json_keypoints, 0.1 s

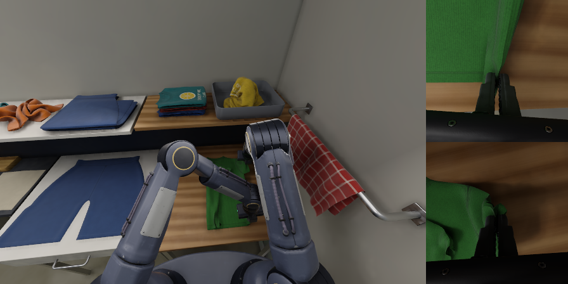R 621 -247 854, 44 -11 -89, -15 -99 5, 3. L 314 -202 806, 0 -15 -99, 0 -99 15, 5. Base. Head -5 43. Camera 56 -8 1553, 72 -6 -69, -8 -100 0
{"right": {"points": [568.0, -234.2, 960.9, 622.2, -235.8, 853.2, 618.8, -258.5, 854.3]}, "left": {"points": [313.5, -184.3, 924.5, 313.9, -213.9, 807.5, 313.9, -189.5, 804.0]}, "base": [0.0, 0.0, 0.000], "head": [-0.082, 0.758]}

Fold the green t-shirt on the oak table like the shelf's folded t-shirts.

{"right": {"points": [567.7, -208.5, 973.6, 621.6, -209.4, 865.8, 620.0, -229.9, 867.1]}, "left": {"points": [314.1, -167.7, 929.3, 314.0, -203.2, 813.9, 313.9, -177.3, 808.9]}, "base": [0.0, -0.1, 0.000], "head": [-0.080, 0.759]}
